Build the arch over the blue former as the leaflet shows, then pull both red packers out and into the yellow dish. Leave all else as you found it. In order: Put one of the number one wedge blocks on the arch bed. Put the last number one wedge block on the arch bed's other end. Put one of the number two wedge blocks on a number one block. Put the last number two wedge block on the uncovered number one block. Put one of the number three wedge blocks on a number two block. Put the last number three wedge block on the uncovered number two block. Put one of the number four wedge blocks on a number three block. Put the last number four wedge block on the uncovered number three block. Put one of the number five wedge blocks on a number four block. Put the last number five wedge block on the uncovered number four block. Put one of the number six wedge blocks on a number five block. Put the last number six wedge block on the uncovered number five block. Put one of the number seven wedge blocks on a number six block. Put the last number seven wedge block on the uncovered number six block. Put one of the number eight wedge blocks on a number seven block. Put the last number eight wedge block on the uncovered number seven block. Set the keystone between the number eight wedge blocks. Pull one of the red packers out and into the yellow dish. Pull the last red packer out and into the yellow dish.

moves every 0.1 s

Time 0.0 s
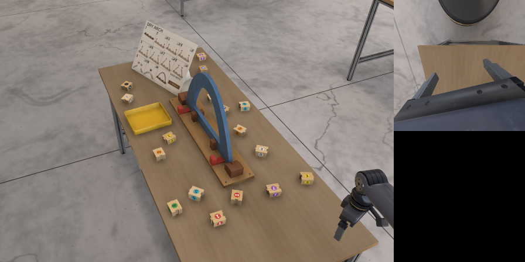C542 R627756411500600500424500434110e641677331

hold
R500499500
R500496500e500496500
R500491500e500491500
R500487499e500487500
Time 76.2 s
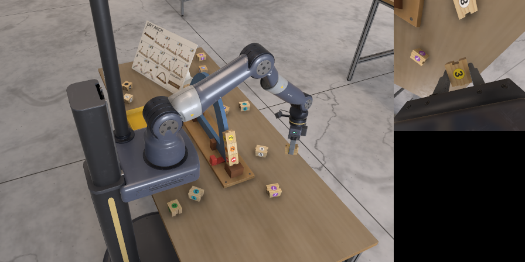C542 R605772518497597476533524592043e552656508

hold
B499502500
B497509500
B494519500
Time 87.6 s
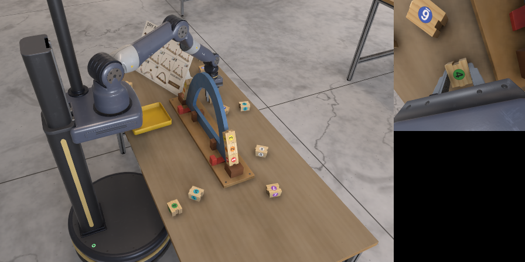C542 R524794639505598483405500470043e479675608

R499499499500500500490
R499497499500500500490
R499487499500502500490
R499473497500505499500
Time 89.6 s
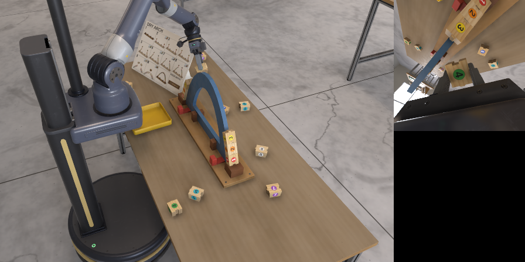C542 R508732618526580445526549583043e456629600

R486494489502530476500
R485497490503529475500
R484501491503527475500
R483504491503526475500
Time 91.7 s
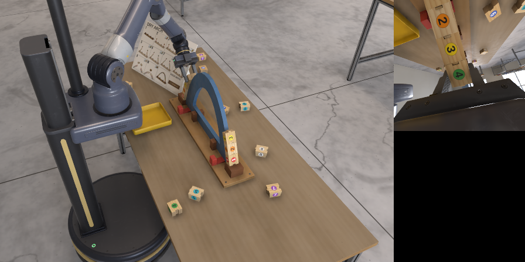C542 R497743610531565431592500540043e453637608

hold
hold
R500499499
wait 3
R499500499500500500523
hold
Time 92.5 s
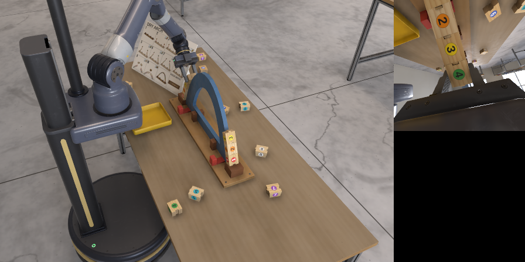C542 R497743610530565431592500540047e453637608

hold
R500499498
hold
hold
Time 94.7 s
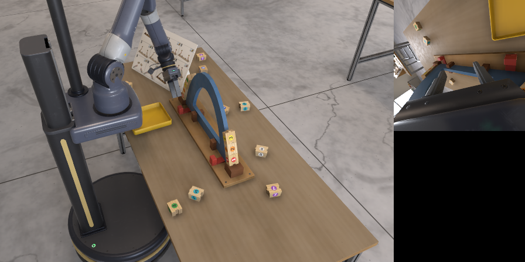C542 R480748582528578444467562571066e450622595

R515526449493470522500
R516526449493470521500
R516527447493470521500
R516527447493470521500
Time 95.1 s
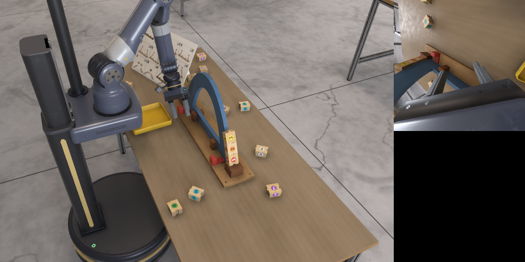C542 R487762557525582448419546535066e467628587

R515526447494469520500
R514525447494469520500
R513524448494469519500
R511523451494470518500
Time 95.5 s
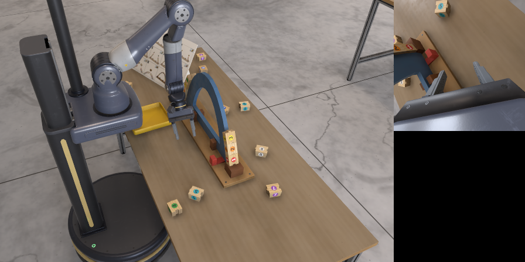C542 R492773535522585452402519489066e485638568

R509521456495472516500
R507519466496476513500
R504516475497481509500
R502509487498489505500
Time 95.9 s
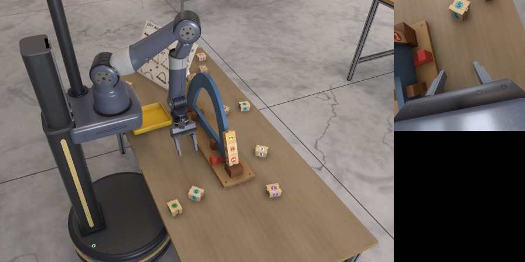C542 R494780522521587455409501458066e494646549

R501502496
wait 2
R500500500500500500500
hold
B498498500
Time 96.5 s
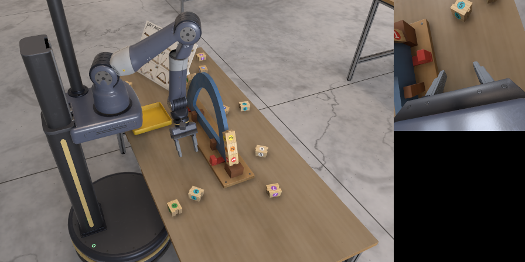C542 R495781522521587455410500457066e494647548

R499499499 B493490500
B486480500
B479469500
B473461500
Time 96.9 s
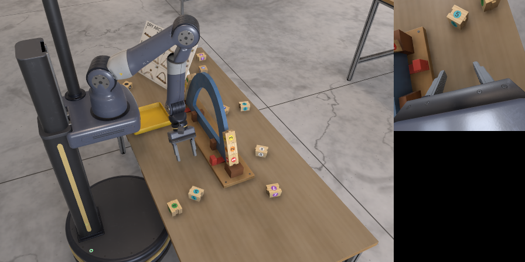C542 R493780512521587455410500457066e492647538

R500500499 B469455500
B465450500
B464448500
B464448500
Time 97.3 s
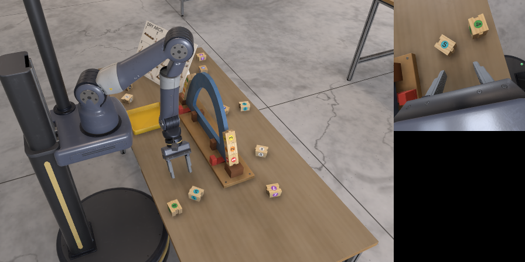C542 R487781487521587455410500457066e487647514

B466451500
B469455500
B474462500
B480472500
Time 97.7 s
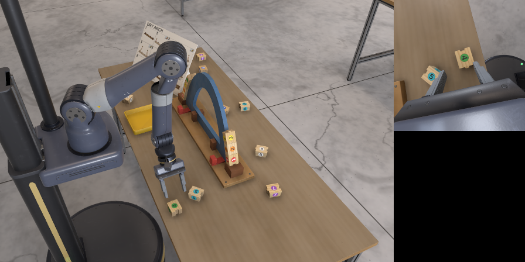C542 R483781466521587455410500457066e482647490

B487482499
B494491499
hold
hold
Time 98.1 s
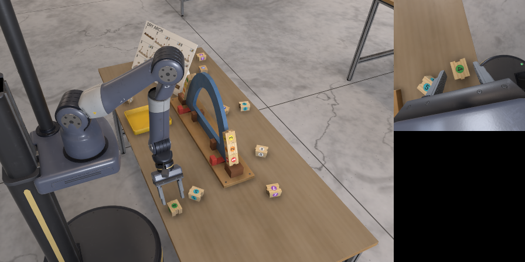C542 R481781458521587455410500457066e481647484

hold
hold
R501510496500499500500
R503520494500498500500
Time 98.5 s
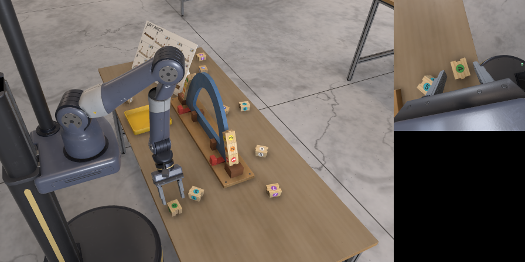C542 R481781458521587455410500457066e482648484

R503524494500498500500
R502522496
R500517498
R499512500
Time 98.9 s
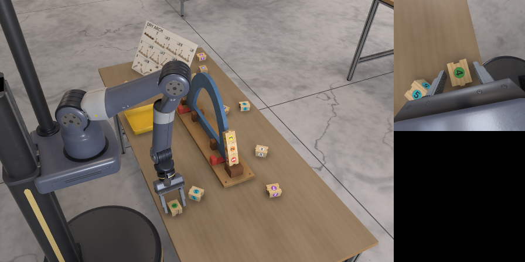C542 R483792456522587455411500455066e486658481

R499506500
R500502500
hold
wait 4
R499500501
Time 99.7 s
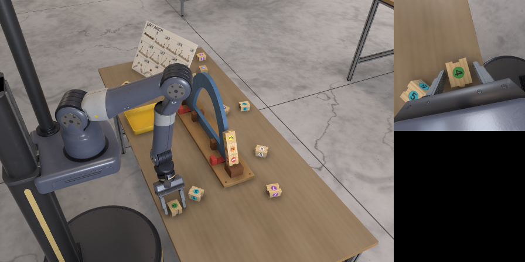C542 R483793456522587455411500455066e487660482

hold
hold
hold
R500499500500500500460
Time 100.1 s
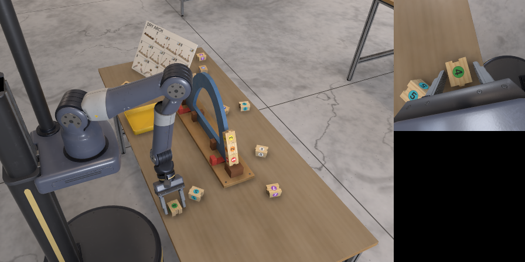C542 R483793456522587455411500455066e487660482

R500499500500500500460
R500500500500500500460
R499500499500500500460
R499500499500500500460
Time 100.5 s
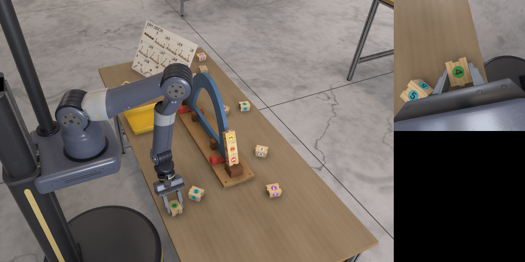C542 R483793456522587455411500455043e487660482

R500499500500500499490
R501493501500500499490
R501481502500500500490
R506471508502500501500
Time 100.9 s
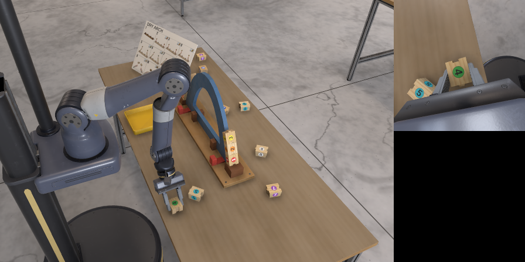C542 R483788457523587456411500455043e485656482

R514466517504500502500
R520467524505500503500
R522471528506500504500
R522476529507500504500
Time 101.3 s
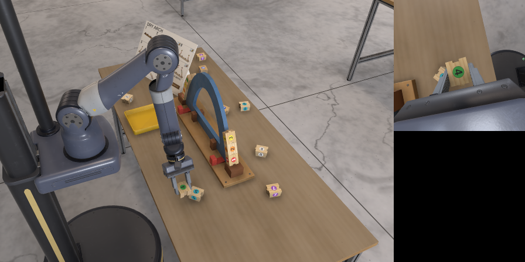C542 R492775468518591463411500455043e476639488

R521478528506501503500
R520478528506501503500
R520477529506500504500
R521472533507500504500
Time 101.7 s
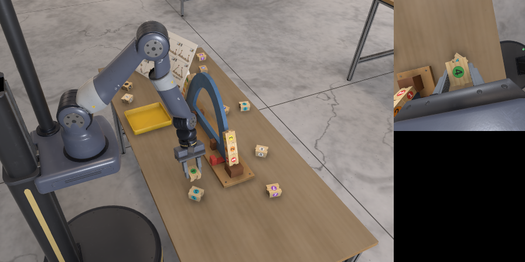C542 R501765480514595471410499456043e469630492

R522466538509501505500
R523461542511501507500
R522458543513501508500
R522457543515502508500
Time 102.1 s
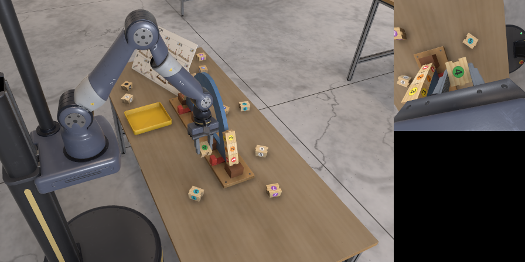C542 R511748498504599487410498457043e461623495

R523457543517502509500
R527461543522501510500
R531468541527501511500
R533481534527502511500
